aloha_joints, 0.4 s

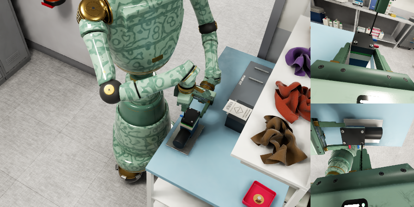R joints 61 19 -66 99 108 -131 -103, 425 -58 189, 1 1 -100, 65 -76 0, 3. L joints 7 24 -37 94 109 -31 104, 414 14 100, 45 -87 -19, -89 -46 -1, 63. Torso joints 432. Base. Camera 1084 -664 1296, -52 36 -77, 56 83 1
[0.126, 0.416, -0.649, 1.643, 1.902, -0.539, 1.808, 0.57, 1.057, 0.324, -1.158, 1.726, 1.886, -2.292, -1.801, 0.03, 0.432, 0.000, 0.000, 0.000]

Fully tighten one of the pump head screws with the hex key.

[0.127, 0.416, -0.648, 1.641, 1.903, -0.540, 1.808, 0.57, 1.130, 0.340, -1.256, 1.717, 1.878, -2.174, -0.922, 0.00, 0.432, 0.000, 0.000, 0.000]
